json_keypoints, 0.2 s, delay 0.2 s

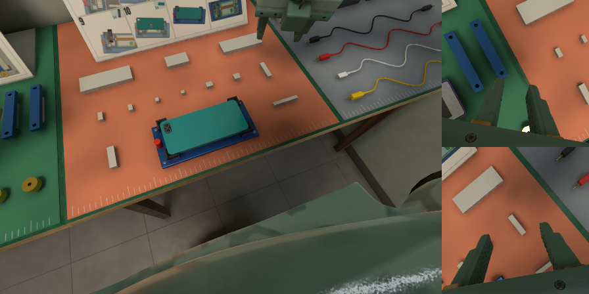R 497 -251 118, 37 -18 -91, -45 -90 0, 60. L 505 263 116, 32 -27 -91, -65 -76 0, 29. Base. Camera 208 -22 366, 38 -15 -91, -36 -93 0
{"right": {"points": [452.0, -228.9, 227.0, 514.5, -214.8, 117.9, 478.8, -286.7, 117.6]}, "left": {"points": [466.5, 295.6, 224.8, 489.5, 244.4, 116.0, 521.0, 281.6, 116.0]}, "base": [0.0, 0.0, 0.000]}

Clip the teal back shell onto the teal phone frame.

{"right": {"points": [461.7, -260.1, 226.5, 523.7, -240.1, 118.0, 495.9, -315.4, 118.0]}, "left": {"points": [466.8, 295.7, 224.4, 489.8, 244.6, 115.6, 521.3, 281.8, 115.6]}, "base": [0.0, -0.1, 0.000]}
